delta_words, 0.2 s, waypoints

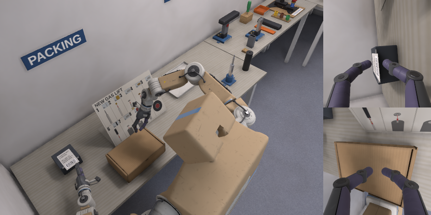R -169 1125 850, -32 91 -25, 65 40 65, 16, tips 0 -16 146, 0 17 147. L -477 1189 655, -40 22 89, 11 98 -19, 21, tips 0 19 146, 0 -19 146. Base. Camera 1276, -3 74 67, 100 4 0

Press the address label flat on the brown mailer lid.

R right 0 tipaway 0 open 1t500499500i500500500 L left 21 down 6 near 3 tipaway 3 ccw 1 tipright 1 open 1i500499500 B500500500
